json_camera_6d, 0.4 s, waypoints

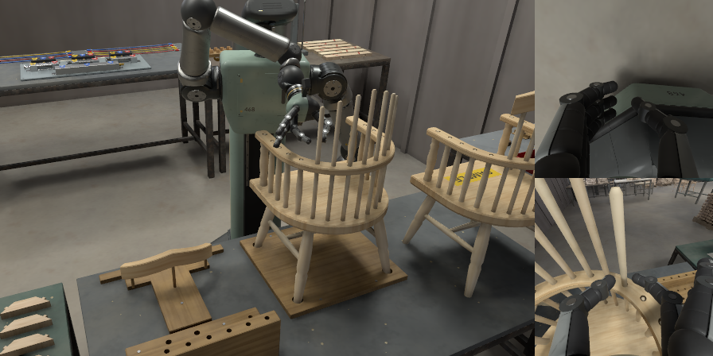R 122 -104 1203, 23 78 -59, -96 10 -26, 23, tips 0 -21 145, 23 98 133, 0 20 147, -23 97 133. L 232 300 2270, -5 88 48, 13 48 -87, 20, tips 0 20 145, 23 -18 146, 0 -18 146, -23 -18 146. Base. Camera 1566, 3 -87 -48
{"right": {"position": [0.122, -0.104, 1.203], "rotation": [0.142, -0.622, -0.770, -0.962, 0.096, -0.255], "gripper": 0.023, "thumb": [0.000, -0.021, 0.145], "index": [0.023, 0.098, 0.133], "middle": [0.000, 0.020, 0.147], "ring": [-0.023, 0.097, 0.133]}, "left": {"position": [0.232, 0.300, 2.270], "rotation": [0.990, -0.021, 0.140, 0.133, 0.481, -0.867], "gripper": 0.020, "thumb": [0.000, 0.020, 0.145], "index": [0.023, -0.018, 0.146], "middle": [0.000, -0.018, 0.146], "ring": [-0.023, -0.018, 0.146]}, "base": [0.000, 0.000, 0.000]}

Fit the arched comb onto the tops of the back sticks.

{"right": {"position": [0.109, -0.143, 1.232], "rotation": [0.143, -0.621, -0.771, -0.963, 0.094, -0.254], "gripper": 0.024, "thumb": [0.000, -0.021, 0.145], "index": [0.023, 0.102, 0.130], "middle": [0.000, 0.020, 0.147], "ring": [-0.023, 0.102, 0.130]}, "left": {"position": [0.232, 0.299, 2.270], "rotation": [0.990, -0.022, 0.140, 0.133, 0.480, -0.867], "gripper": 0.020, "thumb": [0.000, 0.020, 0.145], "index": [0.023, -0.019, 0.147], "middle": [0.000, -0.019, 0.147], "ring": [-0.023, -0.019, 0.147]}, "base": [0.000, 0.000, 0.000]}
